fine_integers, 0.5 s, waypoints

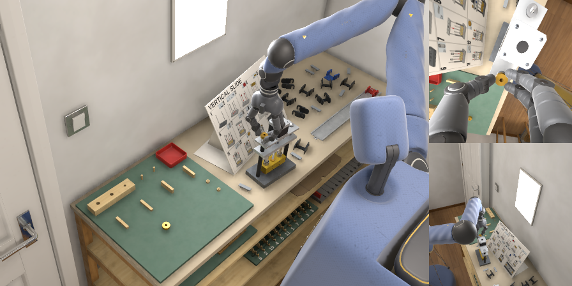R 563 -266 1088, -4 -1 -100, -97 -26 4, 18, tips 0 -21 177, 15 19 178, -15 19 178. Base. Camera -219 916 2334, 47 -56 -68, -73 -69 6
56257,-26559,108827,24636,-18973,-326,1764,0,-2135,17664,1517,1850,17806,-1517,1907,17780,0,0,0

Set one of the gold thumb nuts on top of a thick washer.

56244,-26647,108517,24645,-18979,-320,243,0,-1363,17327,1517,1313,17578,-1517,1311,17590,0,2,2
